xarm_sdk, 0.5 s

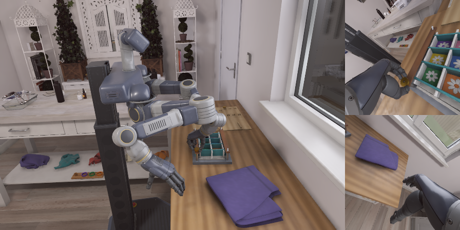R 139 -527 202, 0 0 -100, 96 -27 0, 96, tips 15 -12 123, 21 106 124, 4 106 125, -13 107 122, -28 104 102. L 340 -132 94, -2 3 -100, 70 -71 -4, 25, tips 16 -25 125, 24 -65 126, 6 -65 126, -10 -42 56, -22 -41 51. Base. Camera 113 -1178 755, 10 91 -40, 99 -13 -5
right.set_servo_cartesian([139.4, -527.1, 201.8, 180.0, -0.2, 74.5])
right.set_gripper_position(850)
right.move_thumb(15.0, -12.1, 123.1)
right.move_index(21.1, 105.7, 124.2)
right.move_middle(4.0, 106.3, 125.3)
right.move_ring(-12.5, 106.7, 121.6)
right.move_little(-28.1, 104.4, 102.2)
left.set_servo_cartesian([340.1, -132.1, 94.4, -177.7, -0.4, 44.8])
left.set_gripper_position(218)
left.move_thumb(15.8, -25.4, 124.7)
left.move_index(24.2, -64.7, 125.5)
left.move_middle(6.3, -65.4, 125.6)
left.move_ring(-10.0, -42.1, 56.1)
left.move_little(-21.7, -41.3, 51.2)
base.move(0.0, 0.0, 0.0)

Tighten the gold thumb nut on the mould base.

right.set_servo_cartesian([140.0, -526.6, 201.7, 180.0, -0.1, 74.5])
left.set_servo_cartesian([341.4, -131.6, 93.6, -178.0, 0.3, 104.0])
left.set_gripper_position(287)
left.move_thumb(15.3, -22.7, 124.7)
left.move_index(24.2, -70.7, 125.6)
left.move_middle(6.3, -70.4, 125.6)
left.move_ring(-10.0, -40.8, 64.5)
left.move_little(-20.9, -39.0, 57.9)
base.move(0.1, 0.2, 0.0)
